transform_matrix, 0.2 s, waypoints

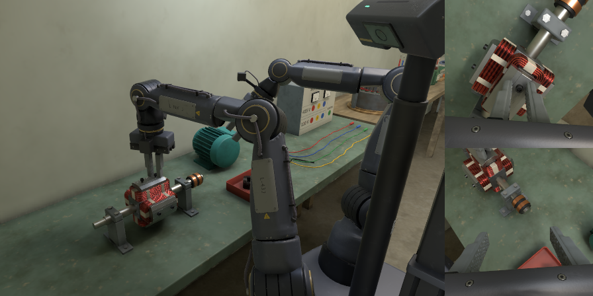R 439 -55 247, 35 51 -78, 83 -56 0, 80. L 514 184 168, 0 0 -100, -86 -50 0, 17. Base. Camera -178 607 599, 65 -64 -41, -70 -71 1
right matrix: 0.444 0.825 0.349 0.439 0.646 -0.565 0.514 -0.055 0.621 -0.003 -0.784 0.247; gripper: 0.080
left matrix: 0.503 -0.864 0.000 0.514 -0.864 -0.503 0.002 0.184 -0.002 -0.001 -1.000 0.168; gripper: 0.017
base: 0.000 0.000 0.000

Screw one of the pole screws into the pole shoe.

right matrix: 0.445 0.825 0.348 0.439 0.645 -0.565 0.514 -0.055 0.621 -0.004 -0.784 0.247
left matrix: 0.997 -0.078 0.002 0.514 -0.078 -0.997 0.000 0.183 0.002 0.000 -1.000 0.168
